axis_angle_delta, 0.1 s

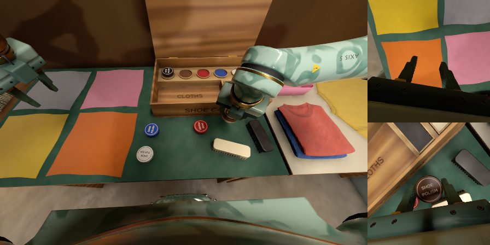R 428 -173 861, 26 -15 -95, -50 -86 0, 54. L 460 377 942, 7 21 -98, 94 -35 -1, 50. Base. Head -3 60. Camera 206 -3 1197, 50 -2 -87, -5 -100 0

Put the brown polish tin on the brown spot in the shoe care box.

right position: 2.8 1.4 3.2; rotation: -0.34 0.59 -0.73 0.1; gripper: 4.7
left position: 0.0 0.0 0.0
base: 0.0 0.0 0.0
head: 0.0 -0.1
